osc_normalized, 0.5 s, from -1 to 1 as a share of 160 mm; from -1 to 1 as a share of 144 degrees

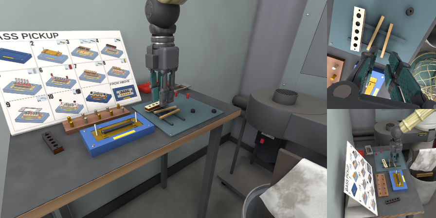R 754 -448 80, 0 0 -100, -99 17 0, 26. Camera 455 -71 274, 55 -71 -44, -79 -62 1

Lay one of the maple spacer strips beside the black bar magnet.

[-0.052, -0.163, -0.189, -0.001, -0.001, 0.008, 0.54]
